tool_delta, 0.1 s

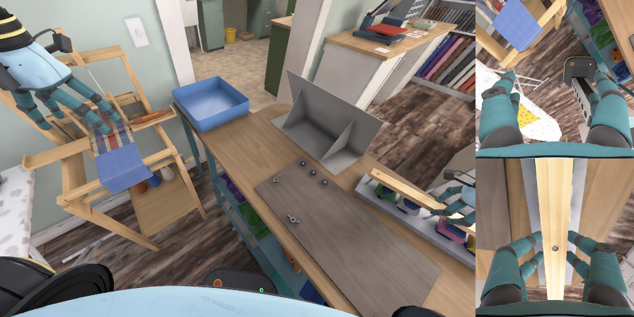R 622 485 185, 0 100 0, 71 0 70, 29, tips 19 -22 130, 19 23 131, -19 23 131, -19 -22 130. L -325 216 271, 0 100 0, 99 0 -11, 112, tips 19 66 131, 19 -66 131, -19 -66 131, -19 66 131. Base. Camera 579, 0 78 62, 100 0 0

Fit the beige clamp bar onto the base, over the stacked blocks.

R499501513500500500485t500519493i500469485m500471487r500532485 L500500500500500500500 B500500500
